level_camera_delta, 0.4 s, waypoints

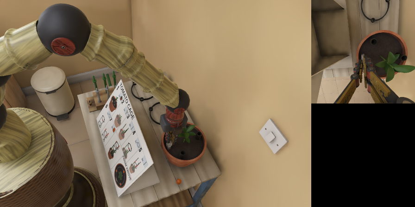R 100 948 485, 0 100 1, 94 0 33, 1. Base. Camera 1838, 3 82 57, 100 -4 0

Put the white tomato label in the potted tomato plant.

R500508500500500500499 B500500500
